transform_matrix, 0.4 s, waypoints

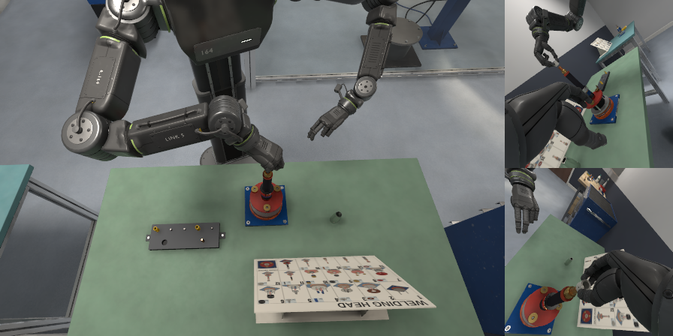R 456 -15 347, -1 1 -100, 64 77 0, 13, tips 13 25 104, 20 51 105, 5 51 105, -8 36 47, -19 35 43. L 343 227 201, 10 -37 -93, -24 89 -38, 59, tips 13 -4 104, 20 -75 105, 5 -75 105, -8 -34 56, -18 -33 50. Base. Camera 741 -161 936, -44 15 -89, 37 93 -2
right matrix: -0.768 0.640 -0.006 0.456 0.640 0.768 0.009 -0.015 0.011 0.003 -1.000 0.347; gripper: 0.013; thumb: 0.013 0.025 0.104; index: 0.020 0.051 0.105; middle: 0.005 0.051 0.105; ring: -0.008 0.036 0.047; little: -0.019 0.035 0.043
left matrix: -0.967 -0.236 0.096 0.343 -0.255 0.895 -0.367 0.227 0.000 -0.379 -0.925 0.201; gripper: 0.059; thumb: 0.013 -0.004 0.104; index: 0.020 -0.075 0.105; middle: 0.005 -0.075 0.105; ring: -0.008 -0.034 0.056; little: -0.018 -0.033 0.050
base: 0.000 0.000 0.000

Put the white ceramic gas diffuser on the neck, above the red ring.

right matrix: -0.767 0.641 0.003 0.454 0.641 0.767 -0.001 -0.013 -0.003 0.001 -1.000 0.339; gripper: 0.000; thumb: 0.014 0.036 0.101; index: 0.019 0.045 0.103; middle: 0.005 0.047 0.104; little: -0.018 0.034 0.043
left matrix: -0.967 -0.236 0.097 0.342 -0.255 0.895 -0.365 0.227 0.000 -0.378 -0.926 0.201; gripper: 0.058; thumb: 0.013 -0.003 0.104; middle: 0.005 -0.074 0.105
